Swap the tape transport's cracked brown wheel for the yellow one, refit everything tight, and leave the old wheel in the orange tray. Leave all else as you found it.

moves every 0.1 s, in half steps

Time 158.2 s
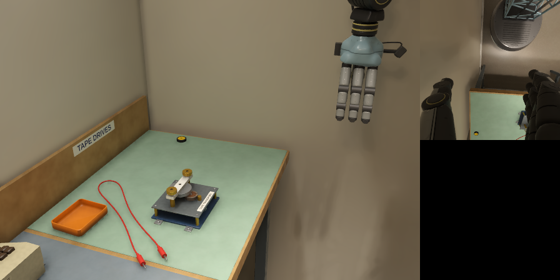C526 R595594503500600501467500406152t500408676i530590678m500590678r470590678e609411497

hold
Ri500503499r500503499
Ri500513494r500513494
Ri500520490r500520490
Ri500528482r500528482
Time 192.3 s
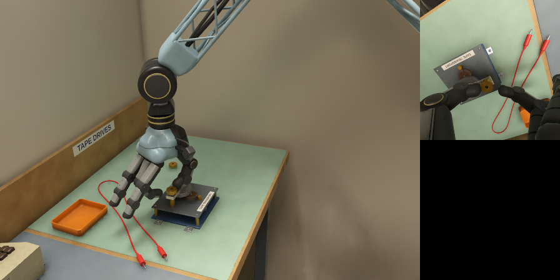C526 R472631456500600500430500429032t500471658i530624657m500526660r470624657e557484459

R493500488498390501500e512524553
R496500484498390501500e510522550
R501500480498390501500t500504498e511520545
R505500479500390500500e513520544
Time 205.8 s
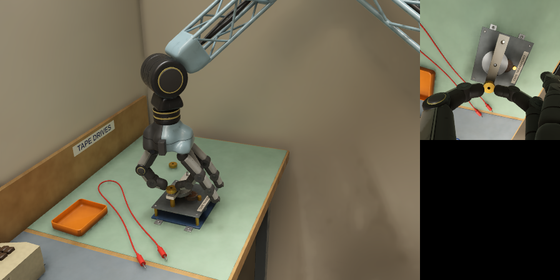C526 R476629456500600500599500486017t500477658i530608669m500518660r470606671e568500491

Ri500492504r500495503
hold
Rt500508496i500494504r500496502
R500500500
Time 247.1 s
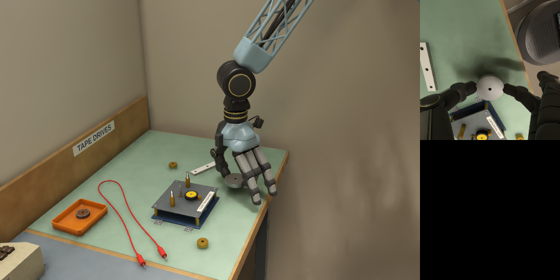C526 R515639484500600500565500424051t500462666i530603672m500536667r470604671e589482489

R461398481500514500500i500493504m500480493r500492504
R428414463500524500500i500494503r500493504
R399446449500532500500t500512496m500481494
R382474442500538500500
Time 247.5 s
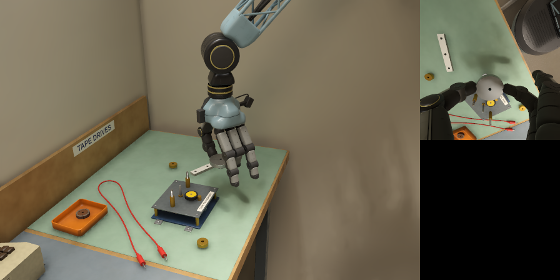C526 R503622478500600500553500415051t500462665i530596676m500536667r470596676e588476481

R386496443500538500500
R397510447500534500500m500482494e417538478
R423522461500526500500
R455530478500516500500
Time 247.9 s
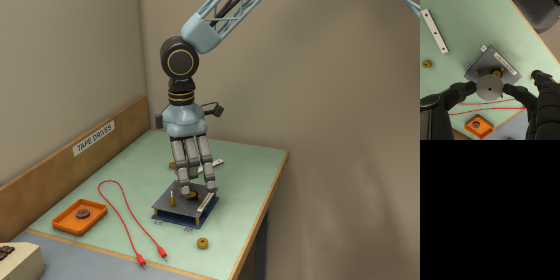C526 R482623468501600500531500405051t500462666i530595676m500536667r470595677e572483476

R482526492501506502500m500483494
R496514500
hold
hold
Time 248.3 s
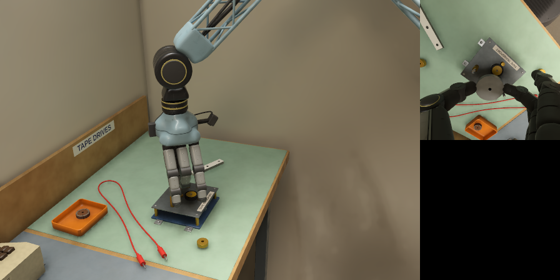C526 R480627467500600500529500404051t500462665i530595676m500536667r470595677e568485476

hold
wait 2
R503500501
R503504501
R501508502
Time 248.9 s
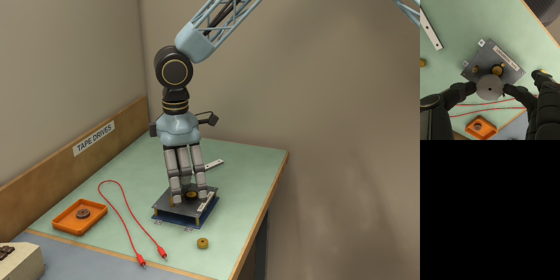C526 R480627467500600500529500404051t500462665i530595676m500536667r470595677e568485476

R500510500
R500510500
R502510499
R500512500
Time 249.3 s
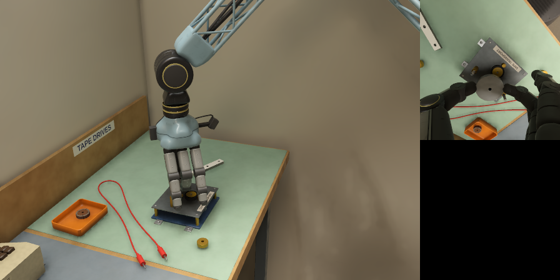C526 R480630467500600500529500404051t500462665i530595676m500536667r470595677e567486476

R500512500
R500512500
R500510500
R500510500
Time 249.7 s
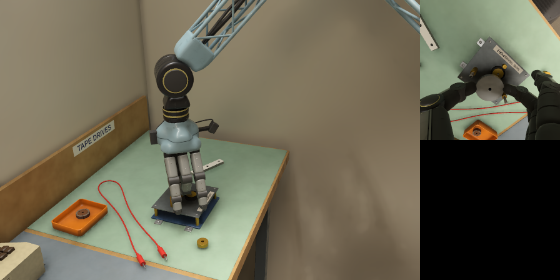C526 R480632467500600500529500404051t500462665i530595676m500536667r470595677e566488477

R500510500m500484495
R502510499
R502512499
R502512499
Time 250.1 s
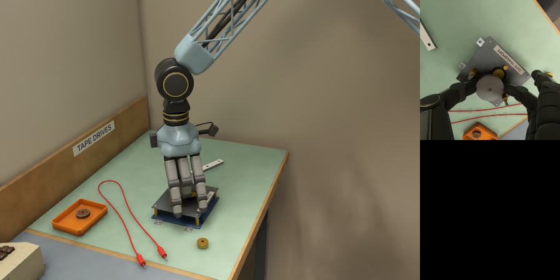C526 R480634467500600500529500404051t500462665i530595676m500536667r470595677e565489477

R502512499
hold
hold
hold
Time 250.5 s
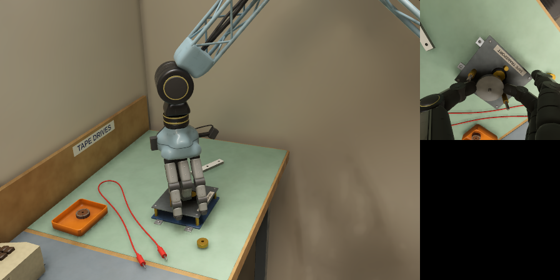C526 R480636467500600500529500404051t500462666i530595676m500536667r470595677e565489477

hold
Rt500509496m500488497
R500500500t500504499m500495499
Rt500500501m500500501
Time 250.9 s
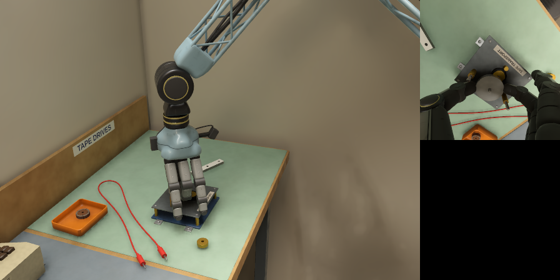C526 R480636467500600500529500404052t500461665i530595676m500536667r470595677e565490477

Rt500500502
Rt500500502m500500503
R502498499t500500502m500500503
R500484500t500500503m500501504
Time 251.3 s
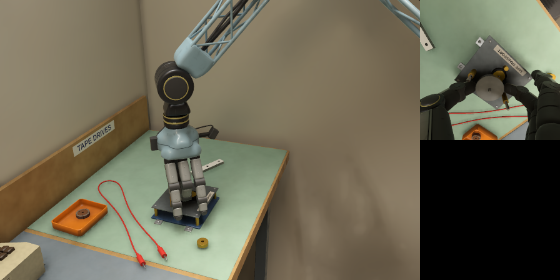C526 R480636467500600500529500404055t500459668i530595676m500538670r470595677e565489477

R501464502
R506436515500496500500
R513422534500492500500t500499500i500508496m500500499r500509496
R524438574500484500500t500498500i500517491m500502499r500517491
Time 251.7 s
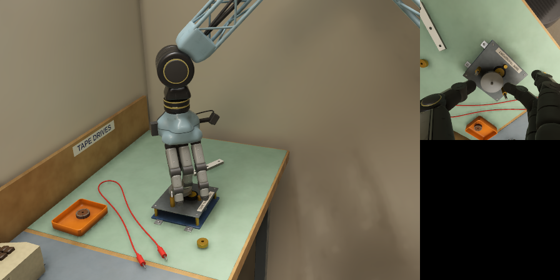C526 R481625470500600500531500405057t500459670i530596676m500539672r470596676e571484477

R537470608498476501500t500498499i500523486r500521487
R544496631498470501500t500498499i500519487m500503500r500517488
R546502632500468500500r500513489
R544512627500468500500i500508493r500509492
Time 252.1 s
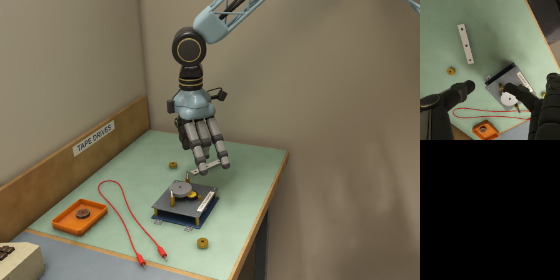C526 R489621493500600500549500413061t500457670i530619662m500541671r470618663e583485488

R540526622500470500500r500506495e545540566
R535556604500476500500i500504497r500504497e527554565
R528580579502482499500e508558555
R515582539
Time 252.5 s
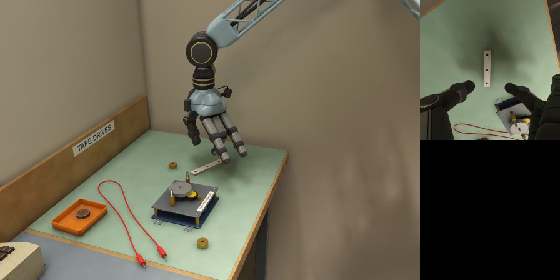C526 R496631514500600499564500423062t500456669i530625657m500541671r470625657e589495501

R506566515
R500536500
hold
R500500500500500500500
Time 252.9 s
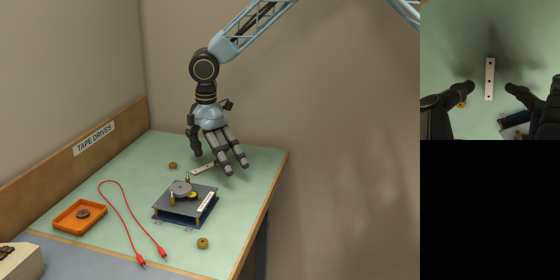C526 R497640516500600500565500424062t500456669i530625657m500541671r470625657e586500503

hold
hold
hold
Rt500502497m500499497
Rt500505491m500495492
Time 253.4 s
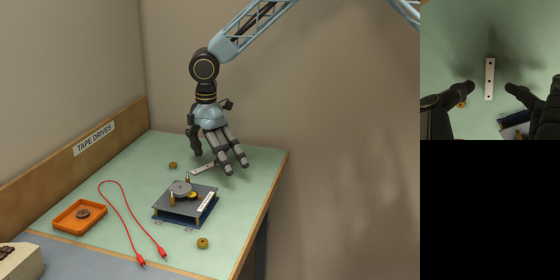C526 R497640516500600500565500424061t500457669i530625657m500541671r470625657e587500503

Rt500508489m500492489
R499502498t500510491m500490492
R499518498m500490496
R497536499t500505498m500490499
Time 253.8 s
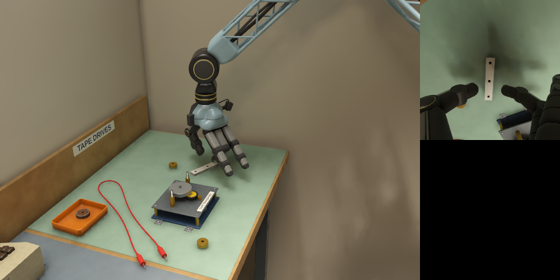C526 R497641516500600500565500424041t500467658i530625657m500531661r470625657e586500503

R498542501t500503500m500494499
R497536499t500503501m500495500
R502520499t500504501m500497500
R502508499t500505501
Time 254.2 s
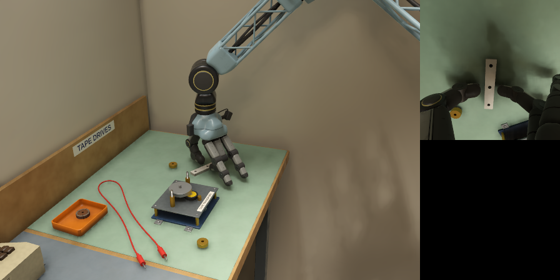C526 R496648516500600500565500424030t500470657i530625657m500524660r470625657e583504505

Rt500503500m500498499
Rt500506498i500497503m500493496r500496504
Rt500501500i500500499m500500499r500500499
Rt500501499i500499500m500497499r500499500
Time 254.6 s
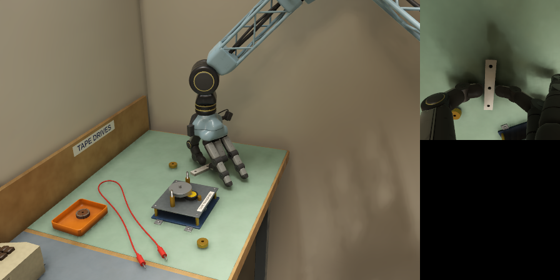C526 R496648516500600500565500424021t500475657i530623659m500519658r470622659e583504505

Rt500500501i500502498m500503502r500502498
Rt500502501m500498502
Rt500504501m500497502
R500500500501498502500t500505500m500496500
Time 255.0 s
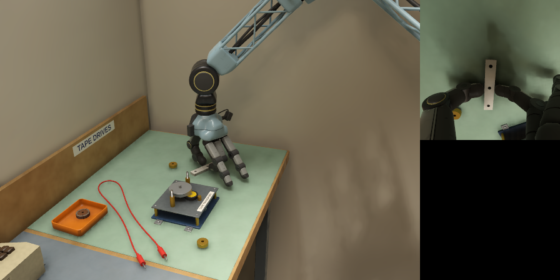C526 R496648516500600500565500424018t500477658i530625656m500518660r470625657e583504505

Rt500505500m500495500
Rt500504500m500495500
Rt500504500m500495500
Rt500500499i500499501m500498498
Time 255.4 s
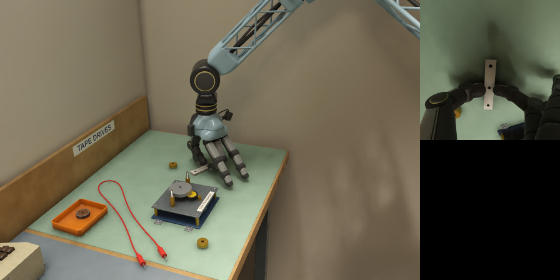C526 R496648516499600500565501424013t500480659i530625656m500516661r470625657e584504505

Rt500503498i500494505m500494496r500495505
Rt500505496i500493506m500490494r500493506
Ri500493506r500493506
Rt500507496i500492506m500489494r500492506
